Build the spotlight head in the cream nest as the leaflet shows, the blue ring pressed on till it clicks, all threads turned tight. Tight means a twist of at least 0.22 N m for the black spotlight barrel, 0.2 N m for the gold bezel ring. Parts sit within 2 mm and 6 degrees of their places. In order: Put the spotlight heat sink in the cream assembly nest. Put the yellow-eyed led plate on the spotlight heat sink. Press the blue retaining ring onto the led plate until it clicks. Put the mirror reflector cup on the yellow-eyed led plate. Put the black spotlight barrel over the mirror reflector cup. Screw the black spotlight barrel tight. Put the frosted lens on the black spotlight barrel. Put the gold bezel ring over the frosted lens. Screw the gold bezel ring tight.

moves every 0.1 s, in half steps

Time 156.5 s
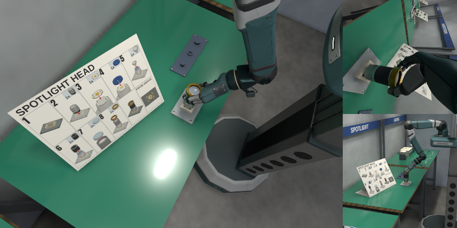C566 R538657342452572550429500430062t515508624i524585625m506585625e543535337

R502502500507494507500
hold
R500500500500500500500
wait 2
Rt500505500i500495500m500495500
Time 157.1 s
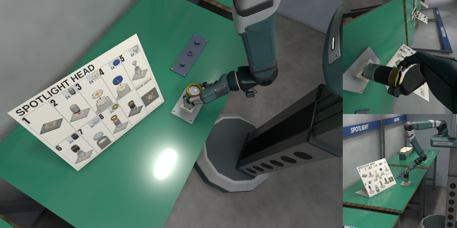C566 R538657342450571550429500429062t515508624i524585626m506585625e542538337

R500500500498502498500
Rt501500500i500495500m500495500
R498500500498502498500t501499500i500499500m500498500
R498500500497502496500t501505500i499499500
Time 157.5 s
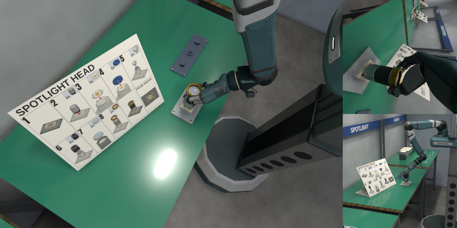C566 R538657342451572550428500430057t515509624i524581626m506580625e542537337

Rt500510500i499497500m500498500
R500500500498502498500t501513499i499495499m500496499
R500498500495504497500
R496496503485514487500i500494500m500495499
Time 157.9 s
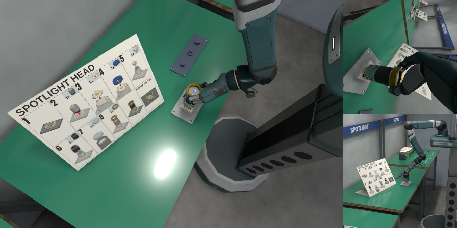C566 R538657342455575549427500432054t514511624i524580625m506580625e543536337

R493496504473526477500t501511499i500494500
R491494506455546470500
R489494508443564469500
R490494510437578472500
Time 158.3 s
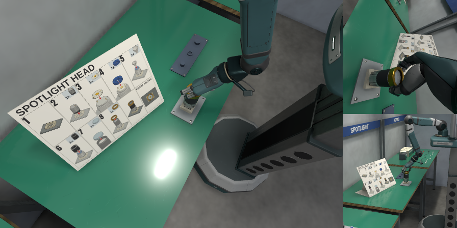C566 R538657343487595530407499463053t513511624i524580626m507580625e544523341

R492496512435586480500
R496496513435590493500
R500498512436592505500
R504502511438590514500t504511499
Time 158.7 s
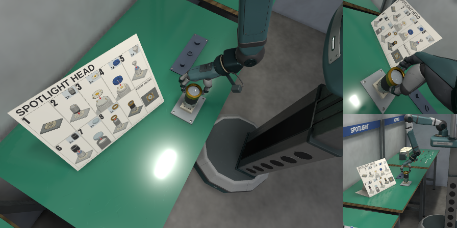C566 R537657343496599487404499528053t513512624i524580626m506579625e545519347

R508504511438584525500
R510504510442576534500
R512506508445564542500
R511506506455548540500
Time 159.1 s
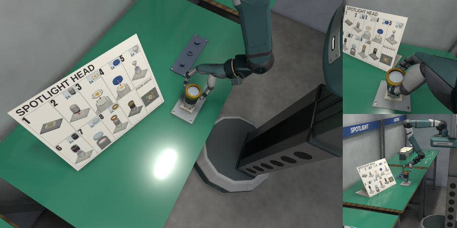C566 R538657344459582460430500571053t515512624i524580626m506579625e543534352

R509506504466532535500
R505504503482518522500
hold
R500500500
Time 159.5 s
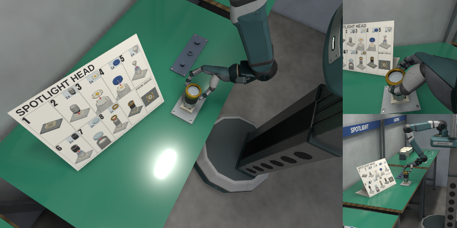C566 R538657344444571456438500579053t515512624i524580626m506579625e544545353

R500500500500500500500
Rt501508500i499496500m500497500
Rt500503500i500498500m500499500
R500500500503498495500t500499500i500501500m500501500
R496498499513488485500t500497500i500503500m500503500
R493496497525476473500t500496500i500504500m500504500
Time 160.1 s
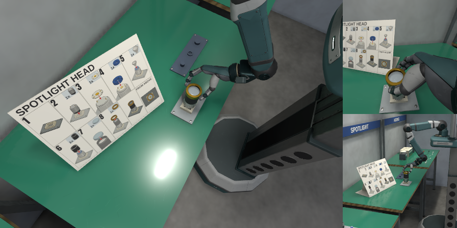C566 R538657344449575458436500577057t515509624i524582626m506581625e544542353

R489494494540460464500
R489492494551444459500t500499500i500503500m500503500
R490494492558428462500i500501500
R492496489561418469500t501501500
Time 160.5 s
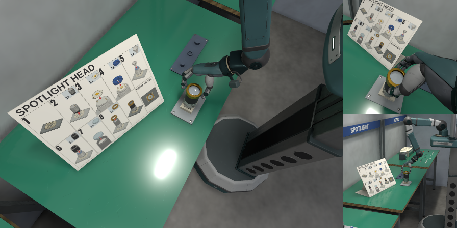C566 R538657344485596475412499547063t515507624i524585626m506585625e544524350

R493496487564410481500
R497498486566406491500
R504500487566408503500t500501500
R507502486566410513500
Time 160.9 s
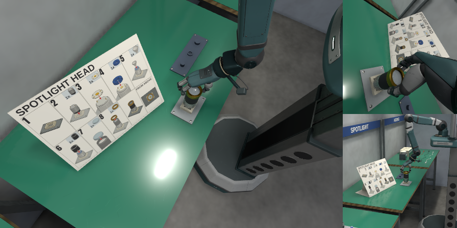C566 R537657343498599512400499490063t515508624i524585626m506585625e545519344

R510504488564418526500
R510506490562428533500
R511508494552446535500
R509506496539464531500
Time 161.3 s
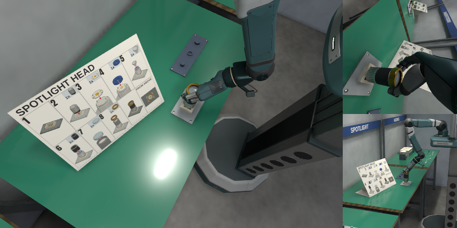C566 R538657342460579547424500435062t515508624i524585626m506585625e543532338

R506504499520482518500
R502502500507494507500
hold
hold
Rt500505500i500497499m500495500
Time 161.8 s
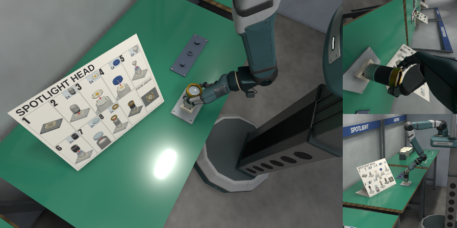C566 R538657342450571550429500429062t515508624i524585626m506585625e542538337

R500500500498502498500
R498498500t500501500i500496500m500495500
R498498500498502498500t500499500i500495500m500500501
R500500500498502498500i500495500m500501500
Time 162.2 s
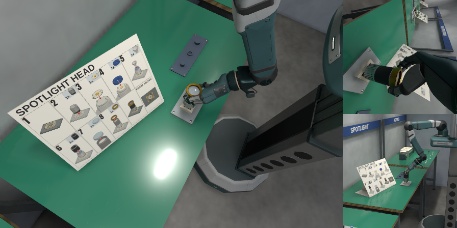C566 R538657342451572550429500430057t515509624i524581625m507581625e542537337

R500500502498502498500t500501500i499500500m500499500
R500498502498502498500t500506500i499499500m500497499
R498498500495504495500t500510500i499497500m500495499
R496498503485514487500t500512499i500494499m500495499
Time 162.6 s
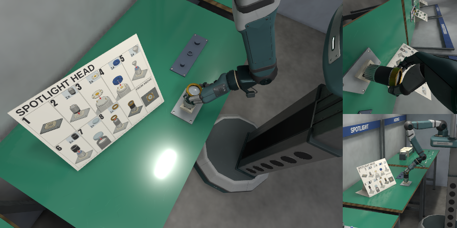C566 R538657342453573549428500431056t515510624i524581625m507581625e542536337

R493496504473526477500
R491494506455546470500t501511499m500494499
R489492508443564469500t502511499i499494500
R490492510438578474500
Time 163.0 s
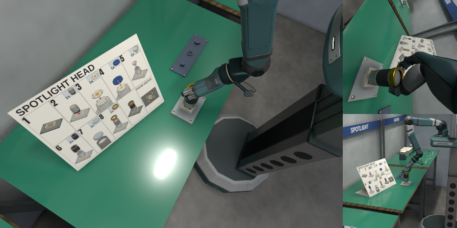C566 R538657343483593534410499457054t514511624i524579625m507579625e544523341

R492494512435586482500
R496496513435590493500
R500498512435590503500
R504502511438588514500
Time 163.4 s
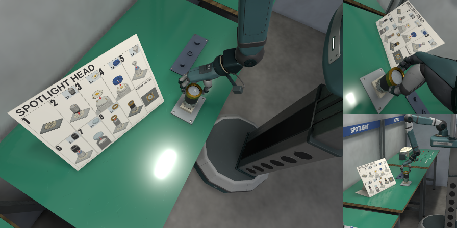C566 R537657343499600498401499512053t514511624i524579626m507579625e545519348

R508504511438584525500
R510504510440576534500
R512506508445564540500
R511506506455548540500
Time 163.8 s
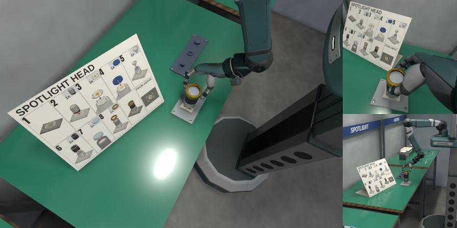C566 R538657344464585462427500568053t514511624i524579626m507579625e543534352

R509506504466532535500
R505504503482518522500t504511500m499496500
hold
hold
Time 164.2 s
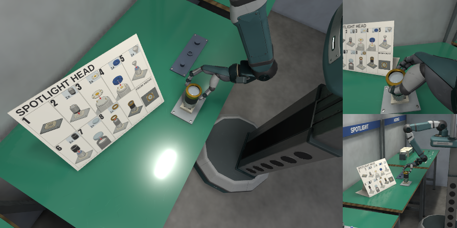C566 R538657344444571457438500579054t515511624i524579626m506579625e544545353

hold
Rt501506500i500497500m500498500
R500500498504498497500t499500500i500499500m501500500
R496498499513488485500t500498500i500502500m500502500
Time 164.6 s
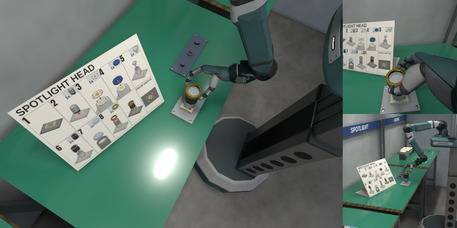C566 R538657344446573457437499578056t515509625i524580626m506580625e544545353

R493496497525476473500t500496500i500504500m500504500
R491494496540460464500
R489494494551444459500
R488494490558428462500t500501500i500502500m500502500
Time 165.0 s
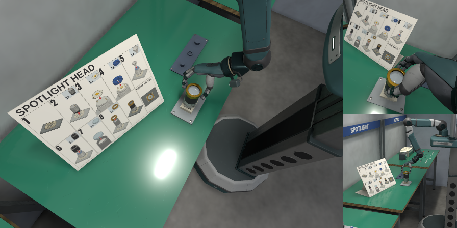C566 R537657344480594471415498553062t515506625i524584626m506583625e544529351

R492494489561418469500m500502500
R496496489564412481500
R499498486564408491500
R501500485566408503500
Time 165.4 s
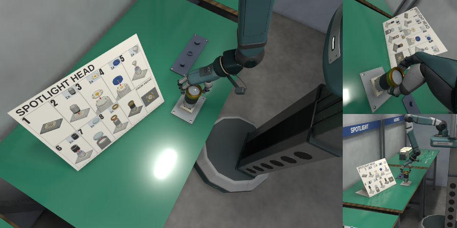C566 R537657343497599512400499491062t515508625i524585626m506585625e545519346

R505502487566410513500
R510506490566418524500
R513506491562428533500
R511506494552446535500
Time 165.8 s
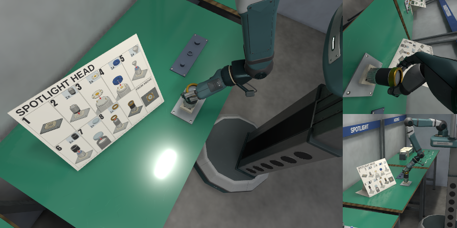C566 R538657342465582545421500439062t515508625i524585626m506585625e543528339

R509506496539464531500
R505504497520482520500
R502502500
hold
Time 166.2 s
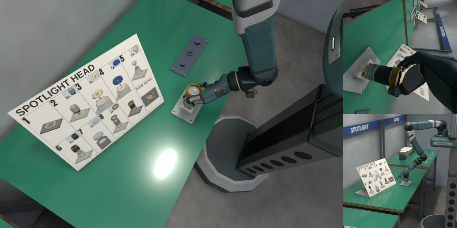C566 R538657342450571550429499430062t515508625i524585626m506585625e542538337

R500500500500500500500
R500500500t500504500i500496500m500495501
R500500500500500498500
Rt500504500i500496500m500495500
R500500500498502498500t500499500i500495500
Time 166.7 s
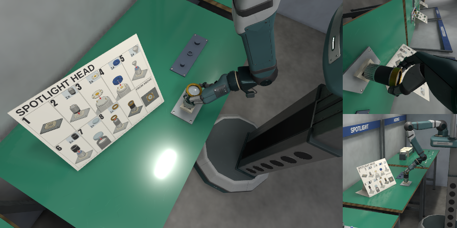C566 R538657342450571550429500430057t515510625i524582626m506581626e542538337

R500500500497502496500i500495500m500500499
R500498500497502496500t500501500i500500499m500499500
R500498502498502498500t501507500i500500499m500497500
R500500502498502498500t501512499i500497499m500495499
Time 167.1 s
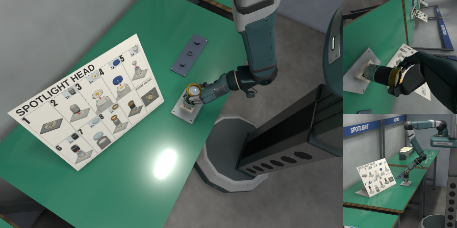C566 R538657342452573549428500431056t515509625i524580625m506580626e542537337

R498500500495504497500i499495500m500494499
R496498501485514487500t501511499i499494500m500493499
R493494504473526477500
R491494506457546470500
